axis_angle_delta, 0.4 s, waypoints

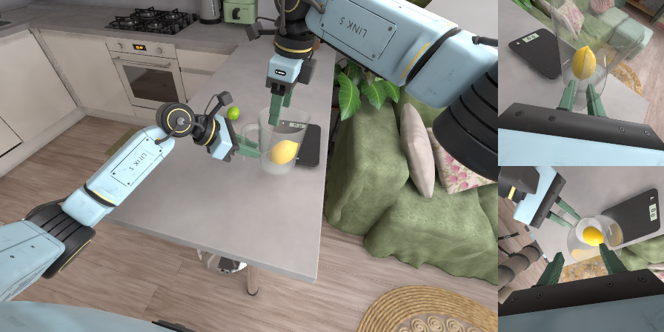R 527 79 257, 1 8 -100, 99 -14 0, 67. L 520 134 134, 41 -70 -58, -86 -51 1, 22. Camera 98 24 530, 66 19 -72, 28 -96 0

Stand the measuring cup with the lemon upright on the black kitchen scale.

right position: -4.5 -2.4 3.0; rotation: 0.99 -0.13 0.00 17.0
left position: 9.4 -3.5 -1.0; rotation: -0.04 -0.02 1.00 11.1; gripper: 0.0
